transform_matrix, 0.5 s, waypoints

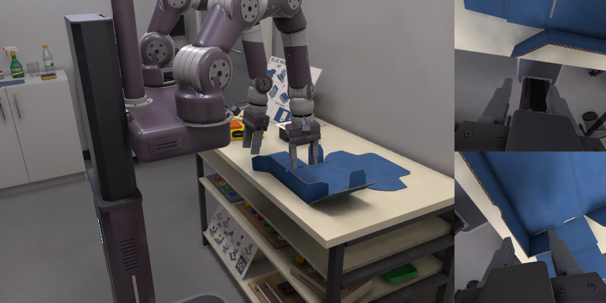R 413 -86 114, 4 -7 -100, 96 -27 6, 55. L 327 102 111, -18 0 -98, -4 -100 0, 55. Base. Camera -245 -1011 635, 37 84 -39, 91 -41 -4
right matrix: 0.278 0.960 0.043 0.413 0.959 -0.275 -0.071 -0.086 -0.056 0.061 -0.997 0.114; gripper: 0.055
left matrix: 0.984 -0.038 -0.176 0.327 -0.038 -0.999 0.004 0.102 -0.176 0.003 -0.984 0.111; gripper: 0.055
base: 0.000 0.000 0.000

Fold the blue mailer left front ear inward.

right matrix: 0.030 0.998 0.061 0.387 0.997 -0.026 -0.074 -0.076 -0.073 0.063 -0.995 0.050
left matrix: 0.982 -0.035 -0.184 0.325 -0.034 -0.999 0.009 0.103 -0.185 -0.003 -0.983 0.111
